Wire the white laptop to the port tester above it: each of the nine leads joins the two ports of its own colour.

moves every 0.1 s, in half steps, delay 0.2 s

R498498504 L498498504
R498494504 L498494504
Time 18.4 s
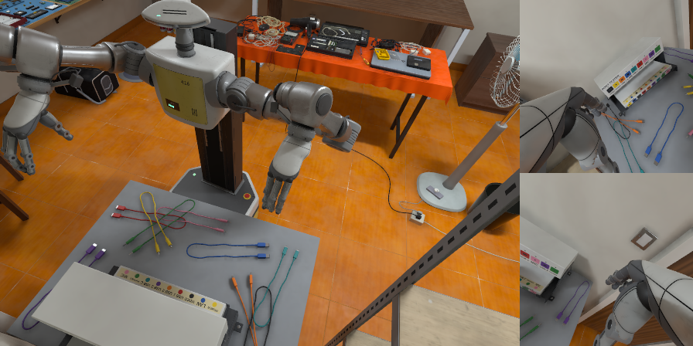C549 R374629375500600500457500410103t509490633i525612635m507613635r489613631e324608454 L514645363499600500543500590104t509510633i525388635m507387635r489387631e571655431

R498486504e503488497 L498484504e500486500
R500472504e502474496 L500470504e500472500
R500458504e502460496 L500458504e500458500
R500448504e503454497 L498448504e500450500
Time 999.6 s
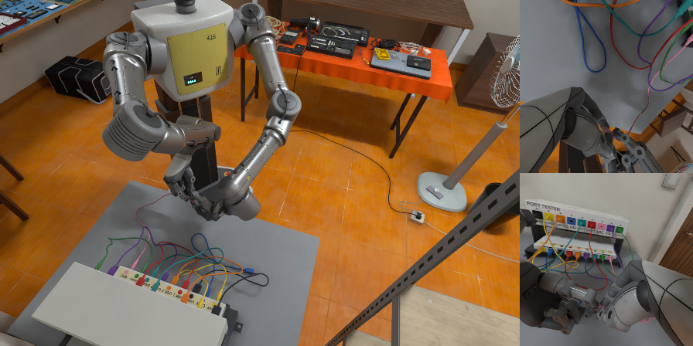C549 R444701396526592470436493424000t517540634i517560635m507547575r489544567e432605371 L447702394417500556506401509000t518459622i519439623m507452568r489453560e522644447

Rt503525490m500500497r500501497 Lt500490496
Rt503525489m500500497r500501497 Lt499490496
Rt503525489m500500497r500501497 Lt499490496
Rt503525489m500500497 Lt499490496i501510495
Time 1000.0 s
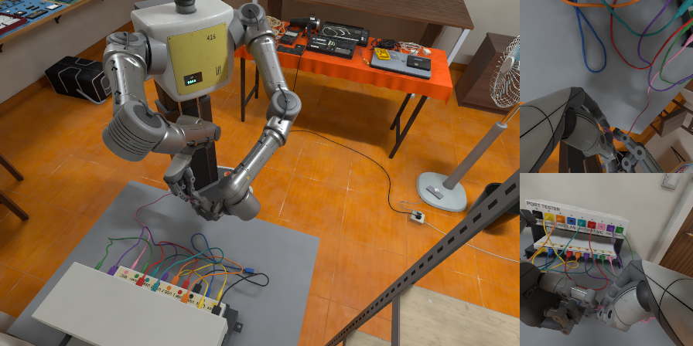C549 R444701396526592470436493424000t517540634i517560635m507548571r489545563e433605371 L447702394417500556506401509000t518459622i520438624m507452568r489453560e522644447

Rt503525490m500501498r500501499 Lt499490496
Rt503525490 Lt500495498i501506497
Rt503525490 Lt500499500i501501500
Rt503525489 Lt500501500i501499500
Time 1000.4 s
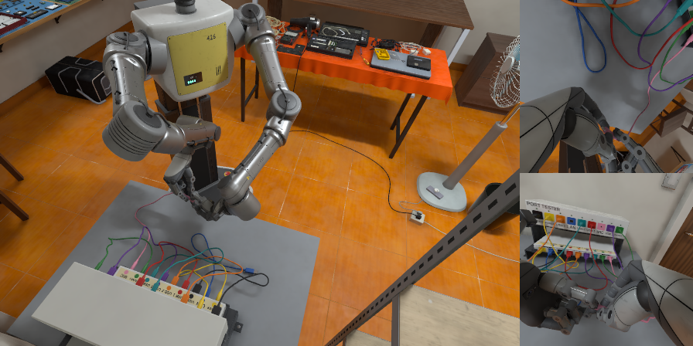C549 R444701396526592470436493424000t517540634i517560635m507548568r489546561e432605371 L447702394417500556506401509000t518459622i519439624m507452568r489453560e522644447

Rt503525489 Li500499500
Rt503525489 Lt500501500i500499500
Rt503525490 Li500499500
Rt503525490 Lt499504500i499496500
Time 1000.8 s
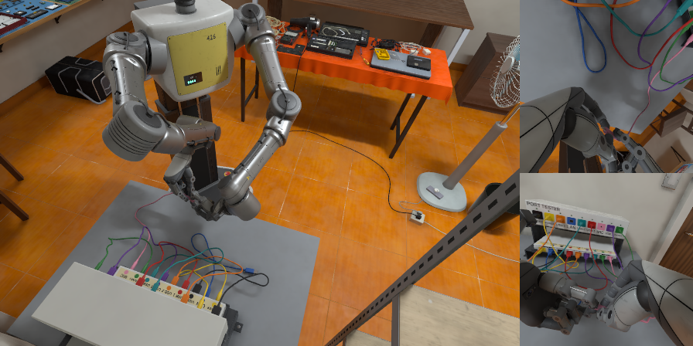C549 R444701396526592470436493424000t517540634i517560635m507549568r489546560e432605371 L447702394417500556506401509000t518461622i520437624m507452568r489453560e522644447

Rt503525490 Lt499509500i499493500m500501505r500502505
Rt503525489 Lt498510500i498491500m500502508r500503507
Rt503525489 Lm500502508r500503507
Rt503525490 Lm500500506r500501506
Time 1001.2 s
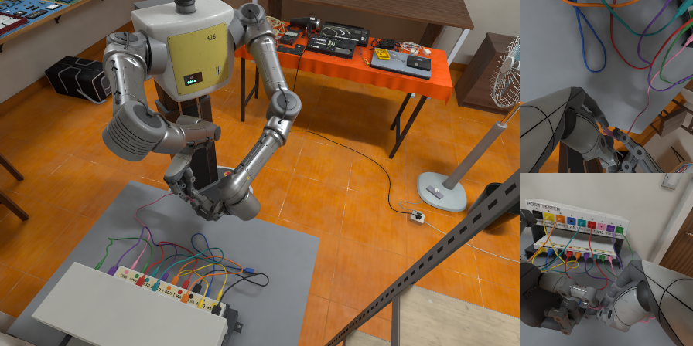C549 R444701396526592470436493424000t517540634i517560635m507549568r489546560e432605371 L446702394417500556506401509009t517467622i519431624m507453571r489455563e522644447

Rt502525490 Lm500499504
Rt502525490
Rt502525489 Lm500500502r500500501
Rt503525489 L502498501
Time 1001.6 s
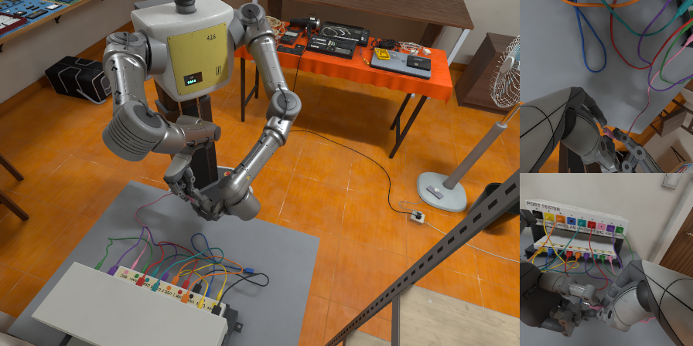C549 R444701396526592470436493424000t517540634i517560635m507549568r489546560e432605371 L446702394417500556506401509016t516472622i518426624m507453579r489456570e522644447

Rt503525489 L508498497
Rt502525490 L518496490
Rt502525490 L530496483
Rt502525490 L536498479
Rt502525490 L536498479
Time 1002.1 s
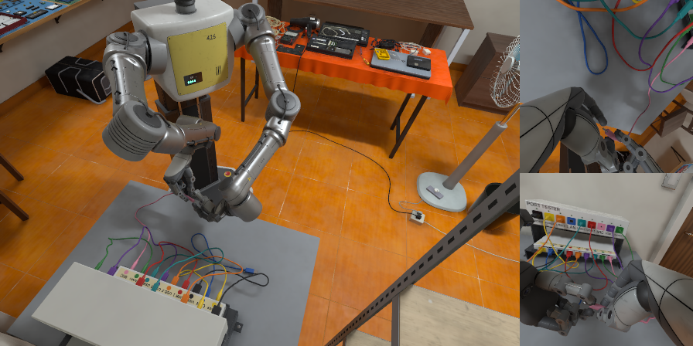C549 R444701396526592470436493424000t517540634i517560635m507549568r489546560e432605371 L448702393417500556506401509016t516472622i518426624m507453580r489456571e521644446

R498494499501504498500t502525489 L536490484496504498500
R490484493502514496500t502525489 L535476490488508497500
R482470487501526494500t502525489 L546454495475516493500e537456495
R478460481502538492500t502525490 L566426495461524489500
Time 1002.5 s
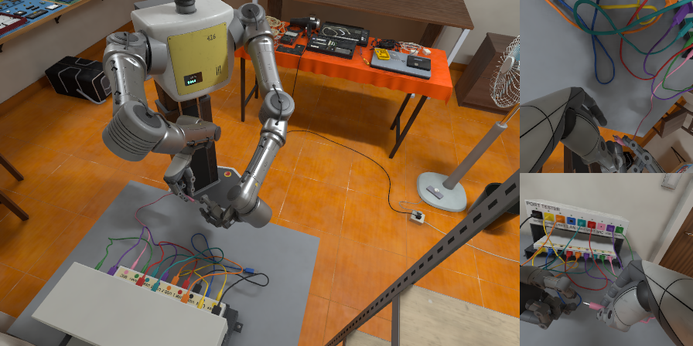C549 R444701396526592470435493424000t517540634i517560635m507549568r489546560e432605371 L456702388418500557506401509016t516472622i518426624m507453580r489456571e515643444

R475456473502546490500t502525490 L581402500454530485500
R474456466502548490500t502525490 L581388511448534483500
R471460454500550491500t502525490 L572378524447536482500e604396537
R469466433499552493500t502525489 L560372536446536484500e599394548
